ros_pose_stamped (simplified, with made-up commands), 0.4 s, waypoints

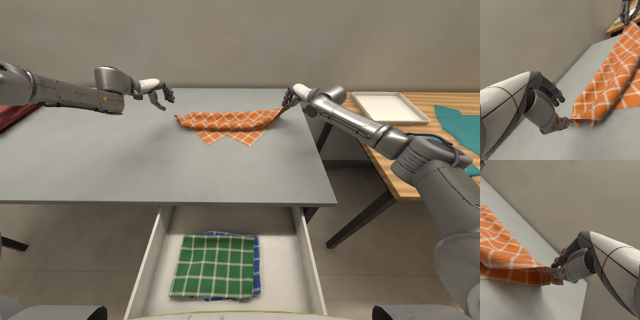R 890 -218 897, 43 25 -87, 75 44 50, 0, tips 17 41 136, 27 55 136, 6 54 137, -11 51 131. L 841 320 929, 25 -15 -96, -83 48 -29, 33, tips 15 -26 134, 25 -75 135, 6 -75 136, -11 -76 132. Base. Head 0 49. Camera 135 0 1363, 66 0 -75, 0 -100 0
right_pose: {position: {x: 0.8896, y: -0.2184, z: 0.8970}, orientation: {x: 0.481, y: 0.838, z: 0.223, w: 0.130}}
right_gripper: {position: 0.0000}
right_thumb: {thumb_x: 0.0169, thumb_y: 0.0415, thumb_z: 0.1357}
right_index: {index_x: 0.0266, index_y: 0.0550, index_z: 0.1360}
right_middle: {middle_x: 0.0062, middle_y: 0.0537, middle_z: 0.1366}
right_ring: {ring_x: -0.0114, ring_y: 0.0513, ring_z: 0.1309}
left_pose: {position: {x: 0.8413, y: 0.3201, z: 0.9290}, orientation: {x: -0.494, y: 0.857, z: -0.130, w: 0.071}}
left_gripper: {position: 0.0331}
left_thumb: {thumb_x: 0.0146, thumb_y: -0.0260, thumb_z: 0.1339}
left_index: {index_x: 0.0247, index_y: -0.0753, index_z: 0.1352}
left_middle: {middle_x: 0.0063, middle_y: -0.0754, middle_z: 0.1356}
left_ring: {ring_x: -0.0115, ring_y: -0.0758, ring_z: 0.1317}
base: {forward: 0.0000, left: 0.0000, turn_left: 0.000}
head: {pan: -0.001, tilt: 0.849}

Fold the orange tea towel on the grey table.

right_pose: {position: {x: 0.8890, y: -0.2186, z: 0.8967}, orientation: {x: 0.481, y: 0.838, z: 0.223, w: 0.130}}
right_thumb: {thumb_x: 0.0197, thumb_y: 0.0641, thumb_z: 0.1269}
right_index: {index_x: 0.0225, index_y: 0.0428, index_z: 0.1309}
right_middle: {middle_x: 0.0061, middle_y: 0.0463, middle_z: 0.1326}
right_ring: {ring_x: -0.0114, ring_y: 0.0518, ring_z: 0.1309}
left_pose: {position: {x: 0.8262, y: 0.2951, z: 0.9290}, orientation: {x: -0.494, y: 0.857, z: -0.130, w: 0.071}}
left_gripper: {position: 0.0334}
left_thumb: {thumb_x: 0.0149, thumb_y: -0.0260, thumb_z: 0.1346}
left_index: {index_x: 0.0251, index_y: -0.0754, index_z: 0.1356}
base: {forward: 0.0005, left: -0.0001, turn_left: 0.000}
head: {pan: 0.013, tilt: 0.849}
